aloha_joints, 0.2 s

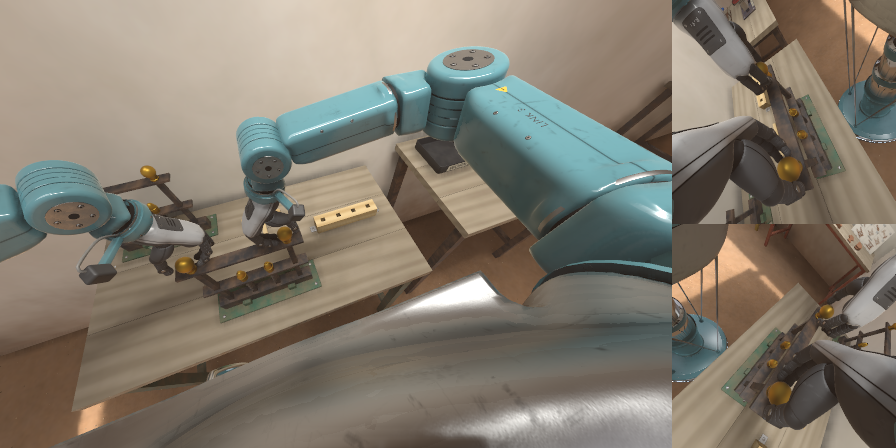R joints 90 15 -99 103 81 -68 1, 373 -3 298, 3 -41 -91, 6 91 -41, 40, tips 15 19 125, 21 74 126, 4 74 125. L joints 83 52 -91 120 77 -73 -2, 375 201 298, -9 41 -91, -33 85 41, 40, tips 15 -19 124, 22 -74 125, 4 -74 125. Torso joints 424. Base. Head -21 57. Camera 100 -24 727, 51 -19 -84, -35 -94 0
[1.452, 0.915, -1.593, 2.097, 1.346, -1.266, -0.032, 0.42, 0.015, -0.019, 0.124, 0.022, -0.074, 0.125, 0.004, -0.074, 0.125, 1.568, 0.269, -1.722, 1.795, 1.419, -1.195, 0.019, 0.42, 0.015, 0.019, 0.125, 0.021, 0.074, 0.126, 0.004, 0.074, 0.125, 0.424, 0.000, 0.000, 0.000, -0.359, 0.998]

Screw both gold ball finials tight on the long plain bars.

[1.450, 0.912, -1.597, 2.115, 1.235, -1.321, 0.507, 0.42, 0.015, -0.019, 0.124, 0.021, -0.074, 0.125, 0.004, -0.074, 0.125, 1.555, 0.262, -1.709, 1.765, 1.542, -1.205, -0.533, 0.42, 0.015, 0.019, 0.125, 0.021, 0.074, 0.126, 0.004, 0.074, 0.125, 0.424, 0.000, 0.000, 0.000, -0.357, 0.998]
